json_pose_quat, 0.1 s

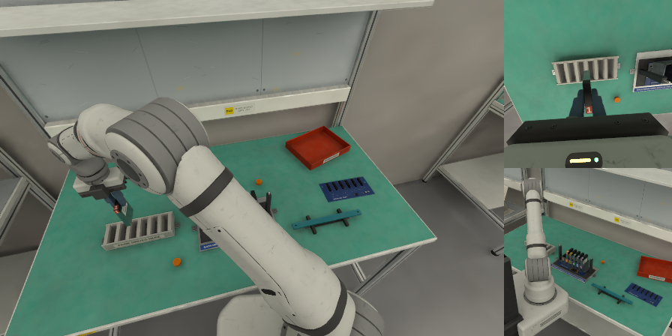R 422 520 201, 0 -4 -100, 19 -98 4, 13. Base. Camera 4 147 775, 68 -4 -73, -5 -100 0
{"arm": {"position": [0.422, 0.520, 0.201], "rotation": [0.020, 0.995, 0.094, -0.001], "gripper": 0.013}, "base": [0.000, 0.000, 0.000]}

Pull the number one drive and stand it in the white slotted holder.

{"arm": {"position": [0.416, 0.571, 0.188], "rotation": [0.020, 0.995, 0.095, -0.001], "gripper": 0.000}}
